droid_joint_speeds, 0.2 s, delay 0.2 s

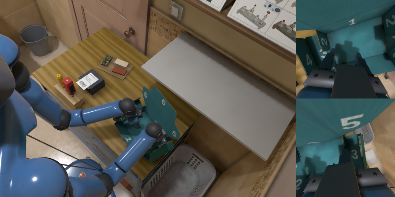R joints -18 13 90 -4 -88 15, 556 -78 82, 28 1 -96, 4 -100 0, 0. L joints -20 6 101 -5 -93 -5, 504 84 85, 26 0 -96, -39 -91 -11, 66. Torso joints 775. Base. Camera 212 -401 1241, 31 43 -85, 87 -49 7

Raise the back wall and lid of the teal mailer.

[0.00, 0.00, 0.00, 0.00, 0.00, 0.00, 1.00, 0.15, -0.24, 0.47, 0.04, -0.26, -1.64, 0.44, 0.000, 0.000, 0.000, 0.00]
